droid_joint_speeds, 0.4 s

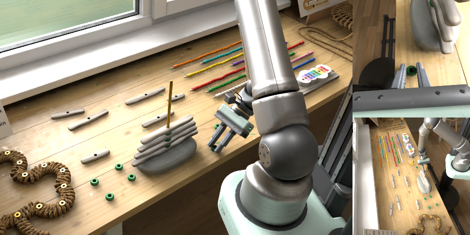R joints 88 49 -23 127 57 61 -6, 53 -301 777, 63 27 -73, 39 -92 0, 21. Torso joints 503. Base. Camera 449 481 1617, -24 -72 -65, -96 26 7

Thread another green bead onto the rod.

[0.00, -0.03, -0.02, 0.00, -0.03, 0.02, 0.02, 1.00, 0.000, 0.000, 0.000, 0.000]
